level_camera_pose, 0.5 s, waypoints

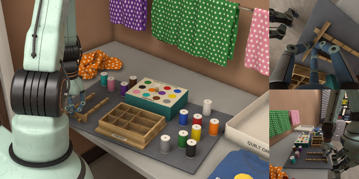R -233 782 1185, 0 100 1, 52 0 85, 2, tips 0 -11 147, 7 4 146, -6 4 147. Base. Camera 1603, 0 50 86, 100 0 0
R442695546500600501552500585002t500500500i500500500m500500500 B500500500

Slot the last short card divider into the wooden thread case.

R447685544500600501544499590001t500516492i483490489m514491489
